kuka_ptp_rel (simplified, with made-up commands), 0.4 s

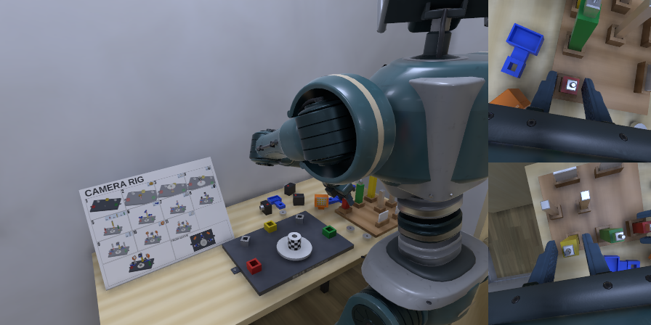R joints 82 59 -110 93 -83 82 -149, 372 -348 143, -38 0 -92, -1 100 0, 36. L joints 67 -8 -113 68 80 -31 -10, 373 -207 63, 0 -55 -84, -100 0 -1, 36. Torso joints 477. Base. Camera -294 572 662, 81 -43 -40, -49 -87 -6

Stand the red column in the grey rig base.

R: PTP_REL {A1 -0.42, A2 -0.35, A3 -0.34, A4 -0.54, A5 -0.08, A6 -0.67, A7 -0.22}
L: PTP_REL {A1 -0.64, A2 -0.11, A3 0.14, A4 -0.94, A5 1.05, A6 0.03, A7 -2.05}
